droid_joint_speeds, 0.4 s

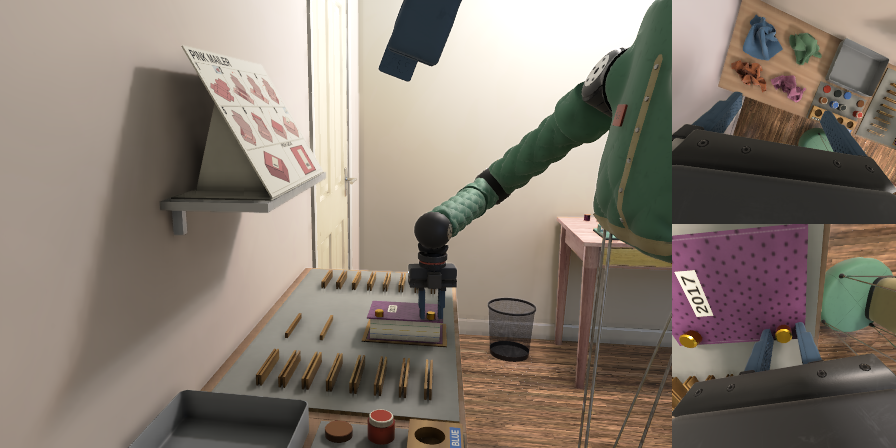R joints 31 55 -66 128 49 -88 -27, 484 -216 85, 0 0 -100, -100 -6 0, 33. L joints 33 111 -29 105 105 -70 7, 587 762 604, 36 2 -93, 4 -100 0, 110. Torso joints 869. Base. Camera 599 1050 573, 9 -97 -21, -100 -9 -1

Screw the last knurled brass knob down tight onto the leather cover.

[0.29, 0.06, -0.35, 0.00, 0.07, 0.14, -1.90, 0.70, 0.00, 0.00, 0.00, 0.00, 0.00, 0.00, 0.00, 0.00, 0.001, 0.000, 0.000, 0.000]
